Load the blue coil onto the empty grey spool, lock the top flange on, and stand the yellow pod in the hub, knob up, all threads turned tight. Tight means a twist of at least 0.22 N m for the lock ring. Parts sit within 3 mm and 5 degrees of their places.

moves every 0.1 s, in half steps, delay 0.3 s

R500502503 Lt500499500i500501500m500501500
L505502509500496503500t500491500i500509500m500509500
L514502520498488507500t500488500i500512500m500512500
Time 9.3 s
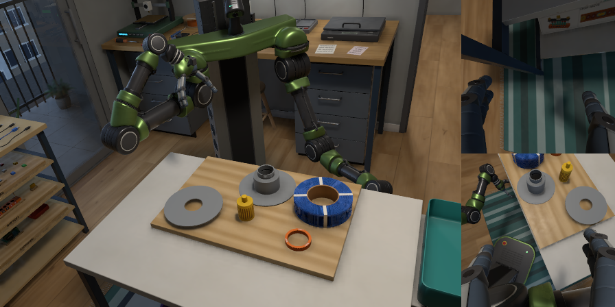C534 R453649566535585461430495429126t500425646i512574647m488574647e385665530 L600798507507588453420533550126t500575645i512426647m488426647e569744600

L529502546497472515500t500489500i500511500m500511500
L544500576496452527500t500489500i500511500m500511500
L550496602496440535500t500489500i500511500m500511500
L548492614495434541500t500489500i500511500m500511500
L536490601494444536500t500489500i500511500m500511500
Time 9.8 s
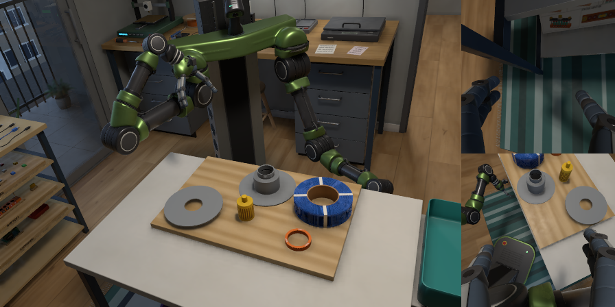C534 R453649566535585461430495429126t500425646i512574647m488574647e384665530 L602798509507588453416531545109t500564646i512438647m488438647e570745603

L524490577498458528500t500489500i500511500m500511500
L513494546499474517500t500489500i500511500m500511500
Lt500489500i500511500m500511500
Lt500499500i500501500m500501500
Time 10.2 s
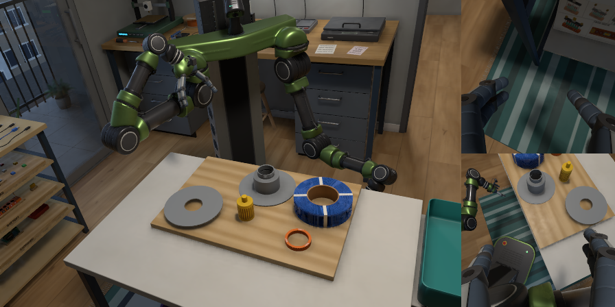C534 R453649566535585461430495429126t500425646i512574647m488574647e385665530 L610797527505588453401512512083t500551646i512450647m488450647e568751616

Lt500492499i500506499m500506499
Lt500495500i500504500m500504500
Li500505500m500505500
Lt500494499i500505500m500505500
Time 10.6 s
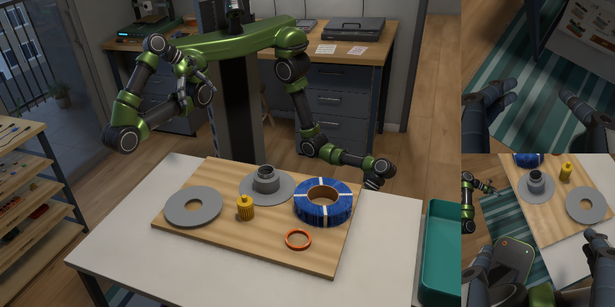C534 R453649566535585461430495429126t500425646i512574647m488574647e385665530 L611796532504588453400504500062t500540646i512461647m488461647e567752621

Lt500485496i500512498m500512498
Lt500501500i500501500m500501500
L501502502t500505501
hold
